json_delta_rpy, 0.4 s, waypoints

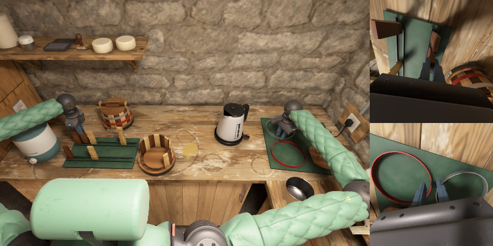R 681 -775 982, 0 0 -100, 95 31 0, 26. L 738 368 1026, 0 0 -100, 100 -8 0, 8. Base. Camera -91 -176 1873, 71 -4 -70, -5 -100 0

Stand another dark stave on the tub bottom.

{"right": {"position": {"x": -0.6, "y": -0.3, "z": 0.2}}, "left": {"position": {"x": -9.7, "y": -17.1, "z": 127.9}, "rotation": {"roll": 0.0, "pitch": -0.1, "yaw": 4.3}, "grip": 0.00}}
